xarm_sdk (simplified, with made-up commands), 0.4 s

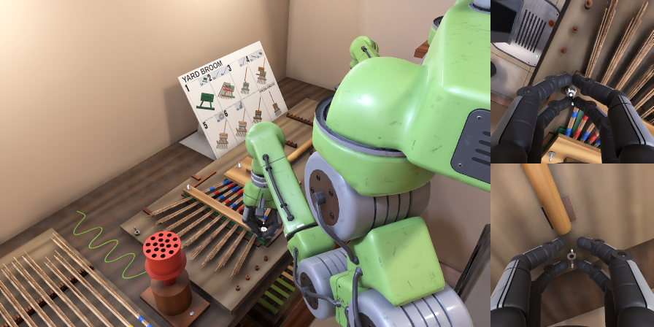R 482 -663 38, 10 -3 -99, 93 -34 11, 12, tips 19 -14 147, 18 14 147, -18 14 147, -18 -14 147. L 348 45 71, -1 3 -100, 87 49 1, 0, tips 18 6 146, 18 -7 146, -18 -7 146, -18 8 146. Base. Camera -34 554 748, 52 -61 -60, -77 -64 -2
right.set_servo_cartesian([482.0, -662.8, 37.7, 173.8, -0.1, 69.9])
right.set_gripper_position(83)
right.move_thumb(18.5, -14.4, 146.6)
right.move_index(18.4, 13.9, 146.8)
right.move_middle(-18.4, 14.1, 146.6)
right.move_ring(-18.4, -14.2, 146.5)
left.set_servo_cartesian([348.0, 45.1, 71.3, 179.5, -1.5, 119.5])
left.set_gripper_position(0)
left.move_thumb(18.0, 5.7, 146.3)
left.move_index(18.4, -7.4, 146.2)
left.move_middle(-18.4, -7.2, 145.8)
left.move_ring(-18.4, 8.3, 146.4)
base.move(0.0, 0.0, 0.0)

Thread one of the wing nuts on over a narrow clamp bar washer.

right.set_servo_cartesian([482.1, -663.0, 37.5, 173.8, -0.2, 69.9])
right.set_gripper_position(85)
right.move_thumb(18.5, -14.3, 146.6)
right.move_index(18.4, 13.9, 146.9)
right.move_middle(-18.4, 14.2, 146.8)
right.move_ring(-18.4, -14.3, 146.9)
left.set_servo_cartesian([354.6, 44.2, 70.0, 179.6, -2.0, 65.8])
left.set_gripper_position(3)
left.move_thumb(18.0, 2.7, 145.2)
left.move_index(18.4, -4.4, 144.2)
left.move_middle(-18.4, -4.0, 144.3)
left.move_ring(-18.4, 3.0, 144.6)
base.move(0.1, -0.1, 0.0)
